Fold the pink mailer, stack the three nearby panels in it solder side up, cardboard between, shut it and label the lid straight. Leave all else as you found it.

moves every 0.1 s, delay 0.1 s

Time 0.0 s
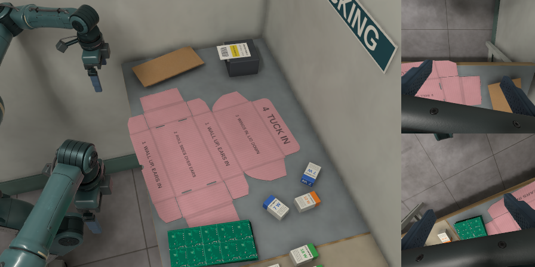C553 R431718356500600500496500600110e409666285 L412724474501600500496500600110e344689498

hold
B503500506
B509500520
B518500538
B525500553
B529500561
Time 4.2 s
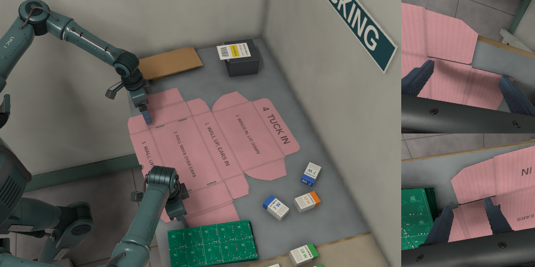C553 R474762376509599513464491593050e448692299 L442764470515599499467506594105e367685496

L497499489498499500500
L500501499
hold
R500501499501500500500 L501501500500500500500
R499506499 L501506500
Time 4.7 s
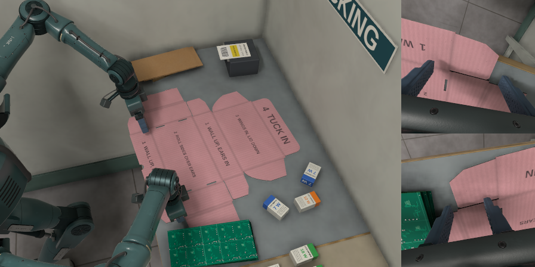C553 R474765376509599513464491593050e448692300 L440763462516599496464510593105e368684496

R499512500 L502512501
R499514500 L501514501
R500513500 L501512500
L500511500
R500511500
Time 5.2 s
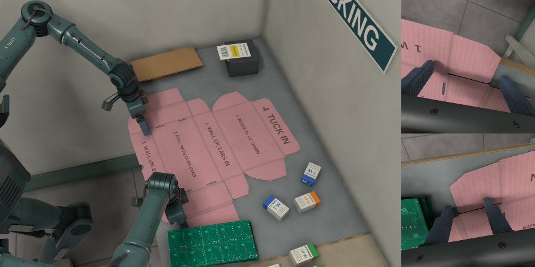C553 R473768376510598514464490593050e448694300 L441766462517599497464509593105e370685495

hold
hold
R497507506 L502507494
R494503513 L504504490
R488501522502500501500 L500502494
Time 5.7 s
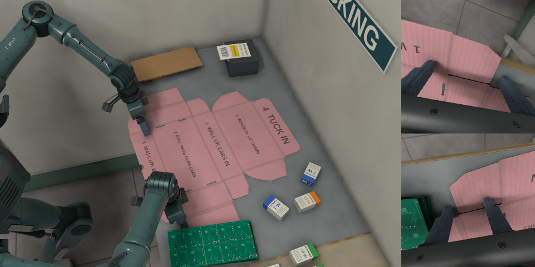C553 R473768376511599513464492593051e449694301 L441767462515599500464506593106e371685494

R482501525 L494501503496501498500
R476501523503501501500 L487502512496502498500
R469501523503502501500 L483502514497502499500
R460501515503502502500 L475502508497503500500e470511512
R452501506503502502500 L467502500497504500500
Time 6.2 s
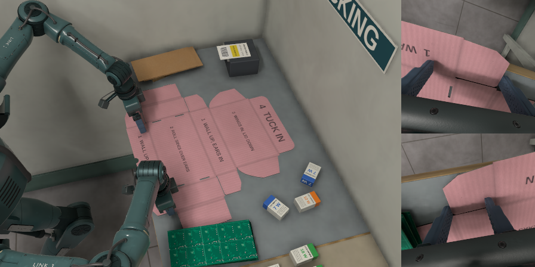C553 R465768385512599512467493594053e449693307 L437767466516599498466507594106e365686497

R449502499503503502500 L462501493497504499500
R452502497503504502500e499496497 L463500490498504499500
R459501497502503501500 L469499490498504499500e470505505
R467499497502502501500 L475499492
R480499494 L485498499498502500500
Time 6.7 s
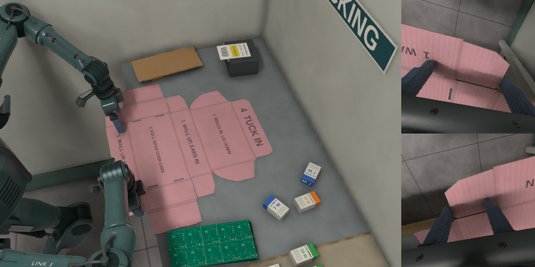C553 R442768383512599512472492596052e449691307 L419767465516599497472508596106e347691502

R493495492502501502500 L492496505
R506477492502505504500 L500483507
R515459495503511506500 L506472501500500498500
R522461498505519510500 L511477487502500495500
R525473499507525514500 L515489473503499492500
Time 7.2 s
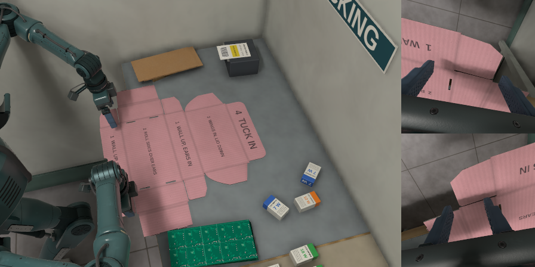C553 R441759379508599515481487597050e448687300 L416760466517598495474509596105e341691502

R528480499509529516500 L517498466504499491500e528489497
R528480499509530517500 L517502464504500490500
R528480499509530517500 L517503464505500490500
R528481499508530516500 L517503464505499490500
R528482500508529517500 L517502464504499489500
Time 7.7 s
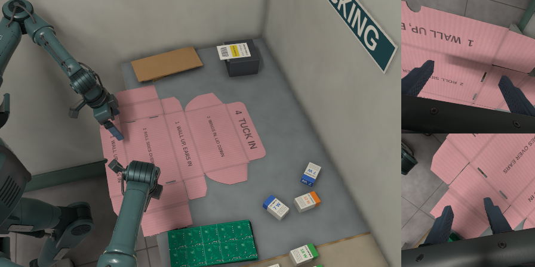C553 R455746379490595529537476590050e445688290 L425758450533594503474506596105e356687500

R527482501508529518500 L517502464504500489500e545497481
R526486501507528519500 L517503465504500490500
R525489501507527520500e500503499 L517502465505499490500
R522493502507526521500 L517502465504499490500
R521496503507525523500 L516503466504500490500
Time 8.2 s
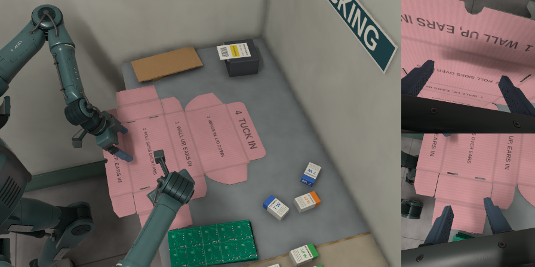C553 R469738379479585549583489555050e444691287 L434760431550586512474502596105e381686489

R519501504507523524500 L511508475503500492500
R518503505507522525500 L507513485502500495500e520511482
R516506506507520527500 L503514494e510508491
R515509506507519528500 L501513498e505507495
R514512506507519528500 L500510500
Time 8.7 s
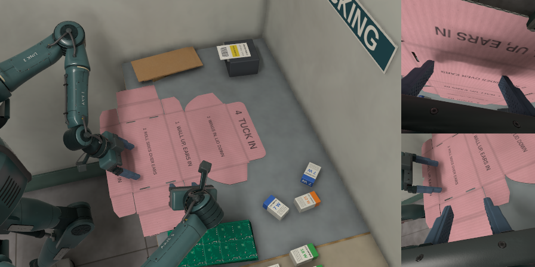C553 R479738381469565569595528516050e445698289 L440764419560579516474500596105e395692478

R513513506507518528500 L500507500
R514513506507518528500 L500507501
R515513507508518528500 L500509501
R516513506508518529500 L500508501
R515512505507517527500 L500507501
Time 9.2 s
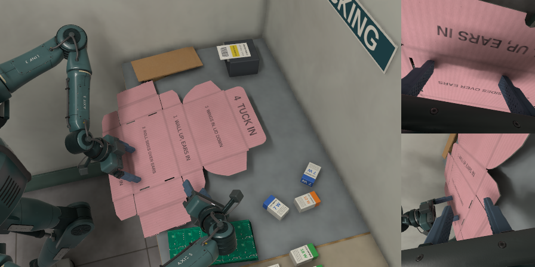C553 R486745385468538587569572494050e446710293 L440768419560578516474500596104e396694478

R509507503504511516500 L500505501
hold
R500500500
R500501500500500500500
hold
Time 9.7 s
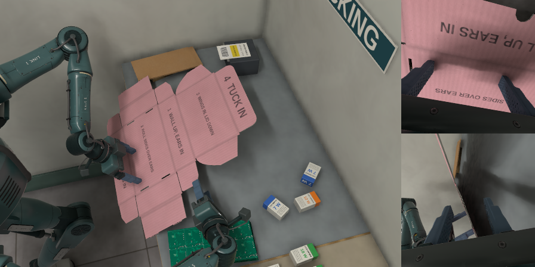C553 R490748386475525593547588489050e445716294 L440769419560578516474500597104e396695477

R499499503
R496496516
R493494531
R490497542
R489501545
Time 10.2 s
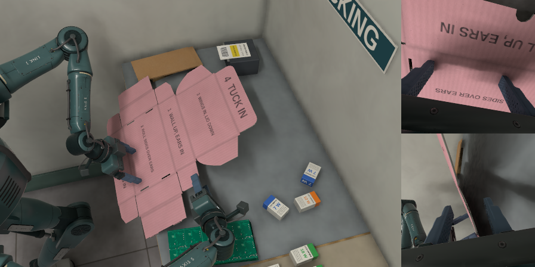C553 R489747392474525593547588490050e445716297 L440769419560578516474500597104e396695478

R490501539
R492499529500500500500e504498518 L500500501
R496499515 L500490502500500499500
R499500505 L503479503501500497500
L516473506502499493500e497484502
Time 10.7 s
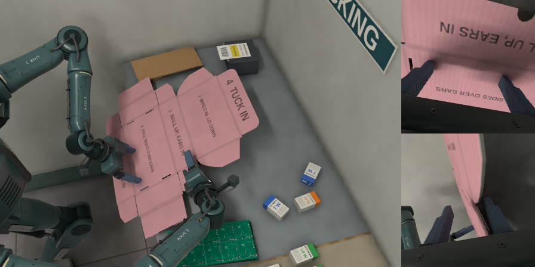C553 R484746410474525593547588490050e447716307 L440768419560578516474500597105e396694478

R499500500500499499500 L529476509503499489500e499487500
R497505499502498492500 L536491510503500488500e501501499
R495509499504496484500 L534507509503500489500e504511498
R494512498505495481500 L521516505e505512497
R495511498505495480500 L508517502500500497500e504512496
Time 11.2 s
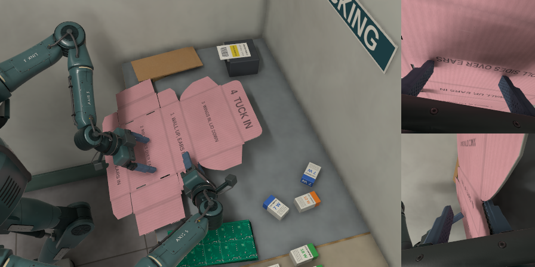C553 R483749410474525593557582494050e447718306 L454761424572566520473500596105e396692478

R493513498505494480500 L503519501
R492512498505494480500 L502523501500500501500
R491506498505494482500 L501520501
R491499498505495483500
R491496498505495483500
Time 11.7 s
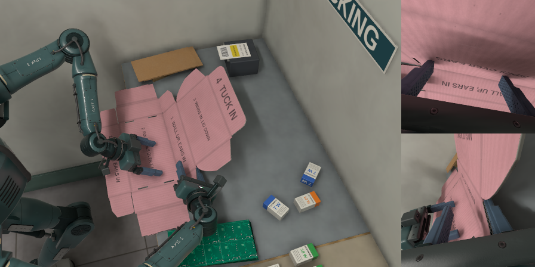C553 R480755408475525593582557507051e444723304 L457765424576562521474500596105e397697477

R490497498505495483500
R489499498505495483500
R487500498505494483500
R486501497504494483500
R484502497504494484500
